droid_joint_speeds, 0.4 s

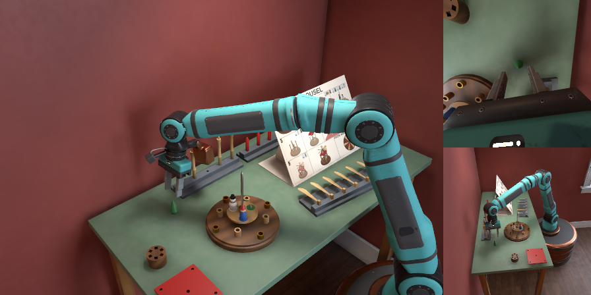R joints -32 18 85 11 71 117, 719 457 100, -1 20 -98, 100 4 0, 44. Camera -178 1022 961, 63 -55 -56, -68 -74 -4

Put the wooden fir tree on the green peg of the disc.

[0.00, 0.02, 0.03, 0.01, -0.04, 0.01, 0.60]
